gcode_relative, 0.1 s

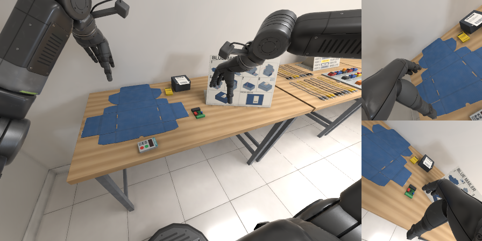R 441 -312 1122, 0 0 -100, 100 0 0, 96, tips 15 -12 123, 21 106 124, 4 106 125, -13 107 122, -28 104 102. L 599 54 1184, 0 0 -100, -100 0 0, 96, tips 15 12 123, 21 -106 124, 4 -106 125, -13 -107 122, -28 -104 102. Base. Head -20 41. Camera 94 -25 1373, 68 -26 -69, -34 -94 2

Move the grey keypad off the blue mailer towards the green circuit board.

T1 G91 G1 X1.4 Y-1.7 Z-1.0 A0.1 B0.1 C0.0 S96.0
T2 G91 G1 X1.5 Y-1.8 Z-0.7
M100 (base) 0.4 -0.7 0.1
